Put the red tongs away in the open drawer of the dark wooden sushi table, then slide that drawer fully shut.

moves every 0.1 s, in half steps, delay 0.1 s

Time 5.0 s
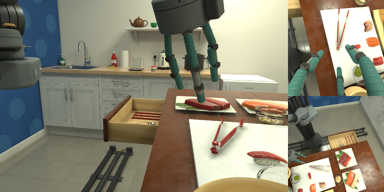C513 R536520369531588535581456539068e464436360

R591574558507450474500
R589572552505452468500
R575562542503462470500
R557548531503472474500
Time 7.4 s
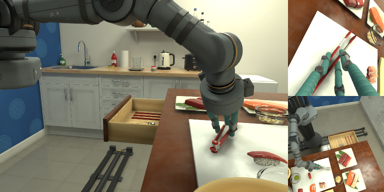C513 R563555400533577555540436565027e486473369

hold
hold
hold
R498494500
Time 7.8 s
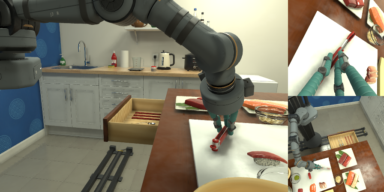C513 R563555400533577555540436566020e486473369

R496466496
R494434490
R488420482
R486428480
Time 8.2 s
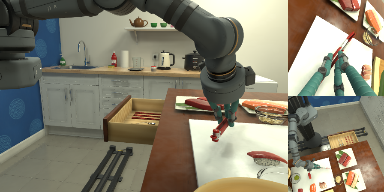C513 R562544398534577554540436566020e483464368

R492458486
R498486496
hold
hold
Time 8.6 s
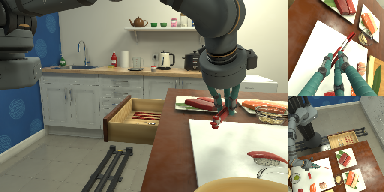C513 R561538397533577555540436566020e482461367

R486498522500502500500
R469496547498504502500
R451494571496506502500e459444537
R438494585496510504500e453446545
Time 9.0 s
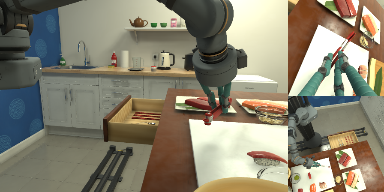C513 R557538403534577553542437565020e480456370

R428496594496512504500
R426496594496514504500
R424496594496516506500
R422496592496516506500
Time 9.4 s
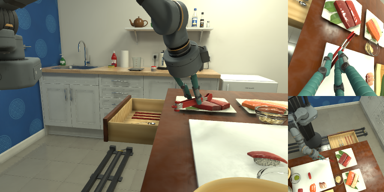C513 R539537426539580546552440561020e465441385

R420496590496518504500
R418496586496522504500
R416496582496524504500
R414498582496526504500
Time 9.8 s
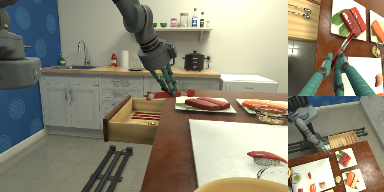C513 R523536442543582538562443554020e455435395

R414500582496528502500
R416504582496530502500
R416508582496536504500
R420514582496538506500
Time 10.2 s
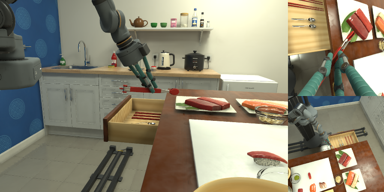C513 R502537462549584523576446537019e442429416

R424522582498540506500
R428528580498544506500
R432532579500548506500
R436538577500548506500
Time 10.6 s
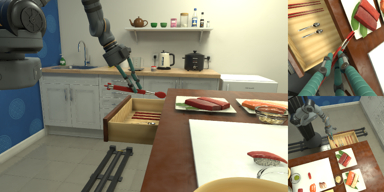C513 R487541477550586507585450514019e439430434

R445540565500542506500e486544594
R461532549502534504500
R479516524504518502500
hold
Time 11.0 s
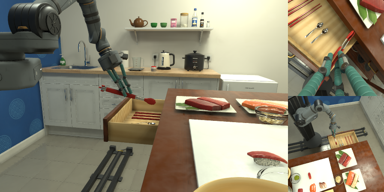C513 R477549490547588493587453487019e436439457

R500500498
hold
hold
hold
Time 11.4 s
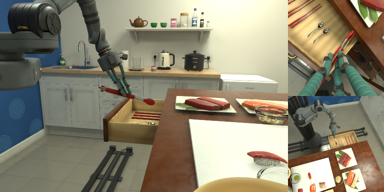C513 R477549490546588494587453488019e436439456

R506524498500502504500
R512550498500502510500
R520566498502500512500
R528570497502498512500
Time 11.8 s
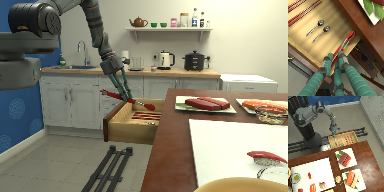C513 R478557490542590493589457487019e438442459

R538566491502500510500
R550556491504500508500e550544497
R562542491e548540489
R570532489e544538491
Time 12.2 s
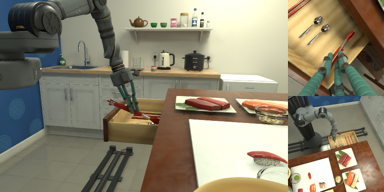C513 R490572488535593495592464486019e451454460

R570530489500500492500
R566536489498500484500
R548544493495500474500
R524556496495498466500
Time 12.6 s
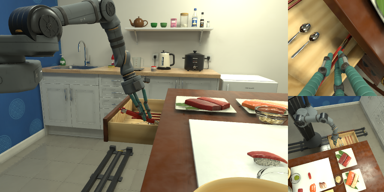C513 R503579486542591493590458487019e457462460

R508558502495498464500
R498556504497498470500
R496544504500500480500
R498528500500500488520
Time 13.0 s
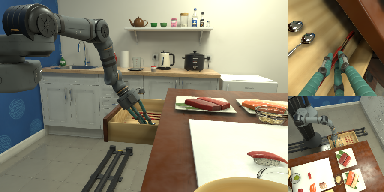C513 R504592486561579491578438489019e450481463

R498512500
R500500500500500500534
R500494502
R500492500
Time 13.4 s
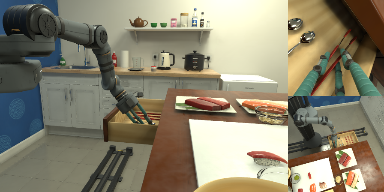C513 R504594486564577490576436489042e448487464

hold
hold
hold
R490472502500498500500
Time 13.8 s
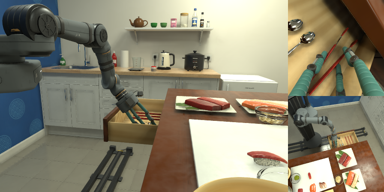C513 R504593486563577491576436489056e448486463

R478442508
R462416519500494500500
R451406527498488500460
R437408539496482500460
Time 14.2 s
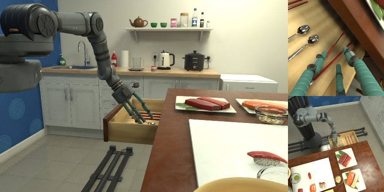C513 R498579488564577494576436492056e444475463

R423420552496476500460e442432497
R411438564496472500460
R405456566494470500460
R399474570494468500464
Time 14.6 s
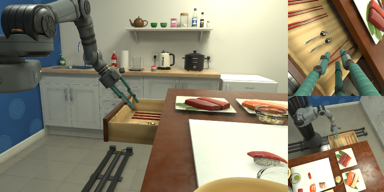C513 R478562502564577506576436511027e429458463

R397486572496468500500
R395494570496470500500
R397502570496468500500
R401518572498466500500e446524521
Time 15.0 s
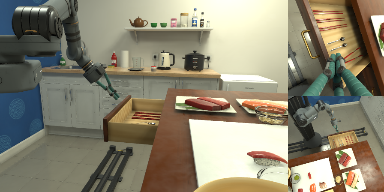C513 R457560515562577517572436528002e419456467

R411536572498464500500e454540521
R441568563498466498500
R473598553498470500500
R495606534500480502500
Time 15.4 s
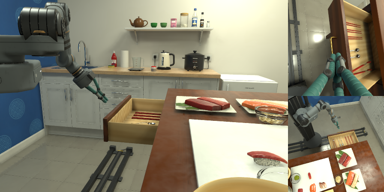C513 R441572529557576529561436547002e409465473

R506596516500490502500
R522564502
R538532493502502500500
R548512491504506502500
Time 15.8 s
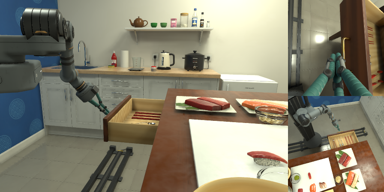C513 R443589533555577533558437551002e410481478

R554504491502508502500
R572502489502512500500
R600502484502516498500
R624504479504520498500
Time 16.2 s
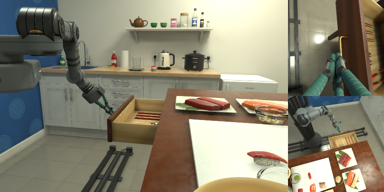C513 R456589531556577531562436546002e419483477

R640504475504522498500
R645506473502524498500
R643506471502524498500
R643506469504524498500
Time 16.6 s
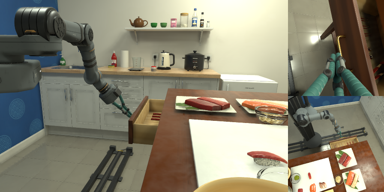C513 R479589528560576526567435536002e431484476

R643508467504524498500
R639508467502524498500
R629508467502524498500
R605510468502520498500e552532483
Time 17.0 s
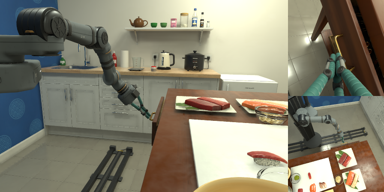C513 R508589525564575518571433522002e450488476

R579510470502514498500
R563510473500512500500
R561510475500512500500
R557510475500510500500
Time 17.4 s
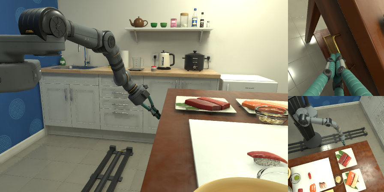C513 R519589523566574516572433516002e455492474

R549510475500508500500
R504504504500500500510
R504502504500500500504
hold
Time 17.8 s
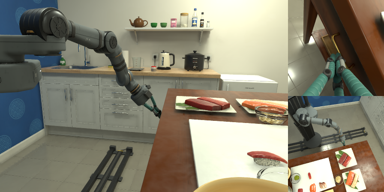C513 R521589523566574515572432515005e456492474

hold
hold
R468500505
R430492509500500502540
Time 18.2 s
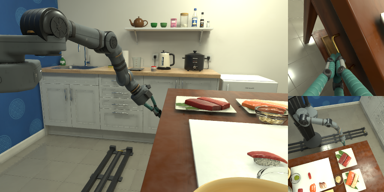C513 R521589523566574515572432515003e456492474

R406476516500500502540
R398464514498500502540
R400456514498500504540
R412452514498502506540e446446511
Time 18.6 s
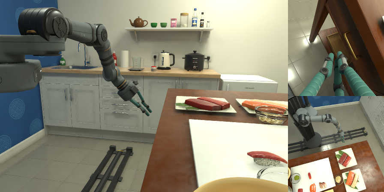C513 R498582526564575516573434515022e442481477

R432456511498502504540
R454466505496502504539
R478484502
R494496502
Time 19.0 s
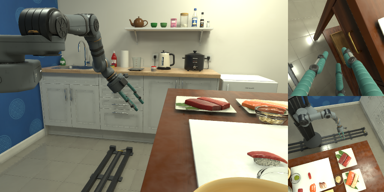C513 R487574528563577514575436516058e436474479

R500500500500500500500
hold
hold
hold
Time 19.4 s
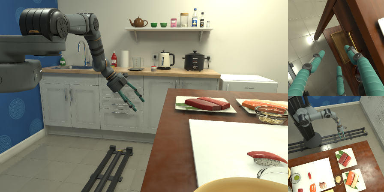C513 R487574528563577514575436515070e436474479

hold
hold
hold
hold
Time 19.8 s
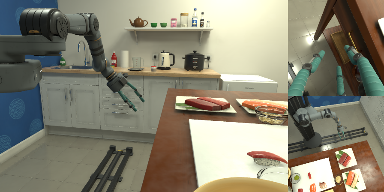C513 R487574528563577514575436515070e436473479

hold
hold
hold
hold
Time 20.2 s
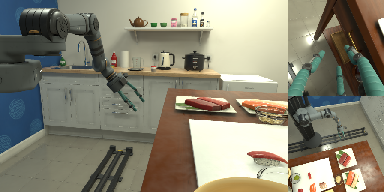C513 R487574528563577514575436516070e436473479

done
